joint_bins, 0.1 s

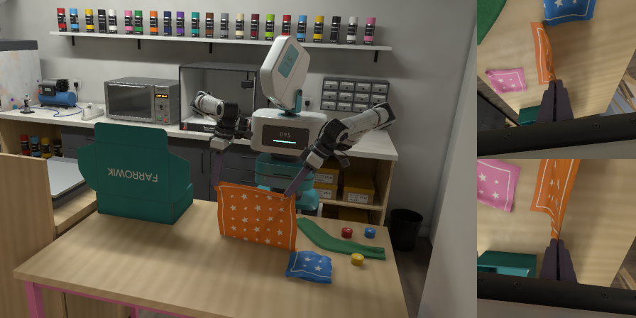R joints 122 18 -112 63 -66 96 -51, 563 -176 238, 5 -13 -99, 100 1 5, 2. L joints 126 26 -126 71 -29 68 116, 561 87 237, 6 -50 -87, 100 0 6, 2. Torso joints 328. Base. Camera 1767 224 747, -92 -24 -32, -27 96 4

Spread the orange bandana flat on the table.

124 126 127 123 125 124 126 0 123 126 128 123 126 125 124 0 128 128 128 128
